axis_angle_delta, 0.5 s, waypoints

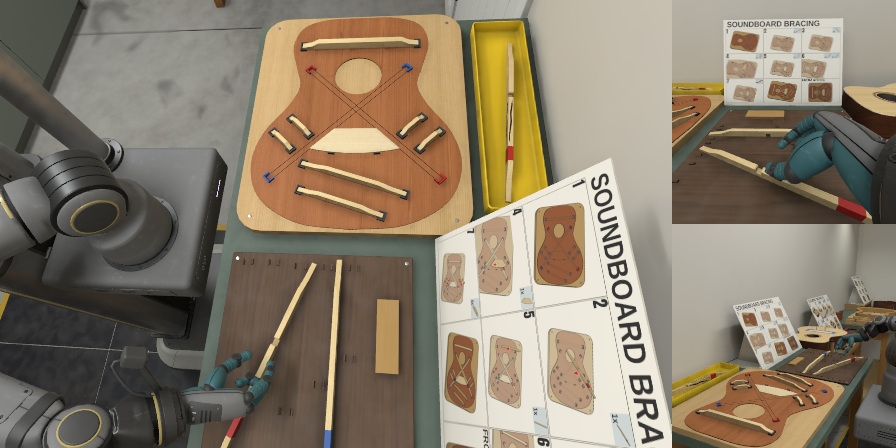R 333 -218 52, 24 67 -71, 94 -33 1, 13, tips 12 21 105, 13 58 106, 5 37 62. Base. Camera 506 -247 641, -11 38 -92, 99 6 -10

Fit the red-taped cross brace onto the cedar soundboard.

position: -0.3 -0.5 -0.8; rotation: -0.37 0.14 -0.92 0.2; gripper: 1.3; thumb: 0.0 0.0 0.0; index: 0.0 0.0 0.0; middle: 0.0 0.0 0.0
base: 0.0 0.0 0.0
